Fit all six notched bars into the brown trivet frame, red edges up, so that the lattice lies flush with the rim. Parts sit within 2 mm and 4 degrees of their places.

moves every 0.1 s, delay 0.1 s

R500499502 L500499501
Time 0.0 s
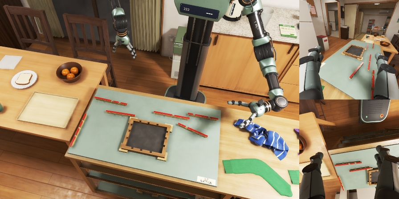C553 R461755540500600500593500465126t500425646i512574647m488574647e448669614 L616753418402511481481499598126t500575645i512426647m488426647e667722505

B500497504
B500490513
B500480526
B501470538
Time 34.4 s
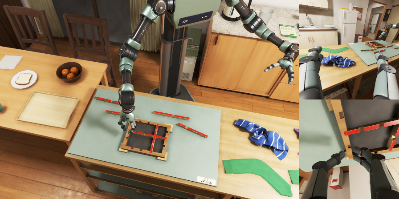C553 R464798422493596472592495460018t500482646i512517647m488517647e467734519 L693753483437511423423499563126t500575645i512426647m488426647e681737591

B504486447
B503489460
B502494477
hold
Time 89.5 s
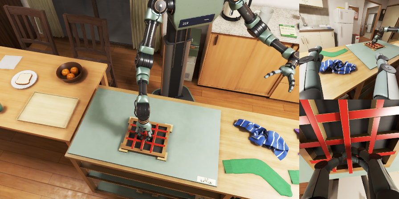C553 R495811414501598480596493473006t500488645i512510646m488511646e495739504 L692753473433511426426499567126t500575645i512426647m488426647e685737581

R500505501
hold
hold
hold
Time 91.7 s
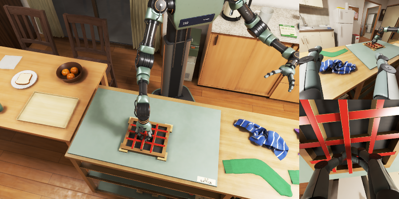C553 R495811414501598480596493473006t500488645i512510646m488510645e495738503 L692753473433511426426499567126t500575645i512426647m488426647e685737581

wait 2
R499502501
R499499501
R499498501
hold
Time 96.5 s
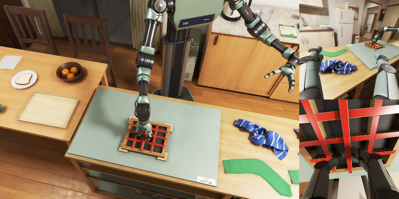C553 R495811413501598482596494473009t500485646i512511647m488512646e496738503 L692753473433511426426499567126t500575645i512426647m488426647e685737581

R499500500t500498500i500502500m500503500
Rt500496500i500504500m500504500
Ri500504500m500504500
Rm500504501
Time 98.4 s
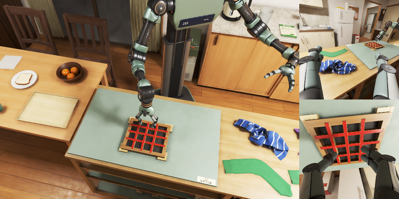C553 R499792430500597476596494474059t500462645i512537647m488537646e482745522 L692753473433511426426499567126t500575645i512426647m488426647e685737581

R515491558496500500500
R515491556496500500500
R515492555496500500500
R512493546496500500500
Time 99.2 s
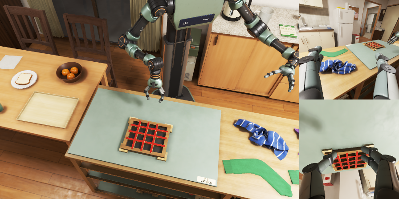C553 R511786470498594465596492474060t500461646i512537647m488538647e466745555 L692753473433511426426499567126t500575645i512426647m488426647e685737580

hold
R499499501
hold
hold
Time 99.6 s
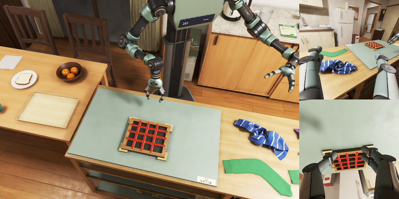C553 R511786470499594466596492474060t500461646i512537647m488538647e466745555 L692753473433511426426499567126t500575645i512426647m488426647e684737580

hold
hold
hold
hold
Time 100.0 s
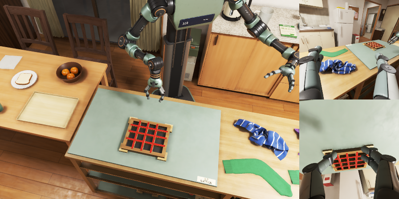C553 R511786470499594466596492474060t500461646i512537647m488538647e466744555 L692753473433511426426499567126t500575645i512426647m488426647e685737580

hold
hold
hold
hold
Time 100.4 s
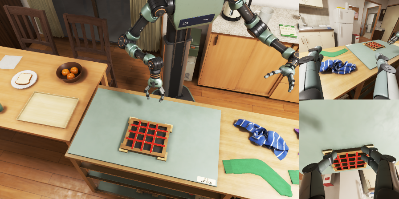C553 R511786470499594466596492474060t500461646i512537647m488538647e466744555 L692753473433511426426499567126t500575645i512426647m488426647e685737580

done
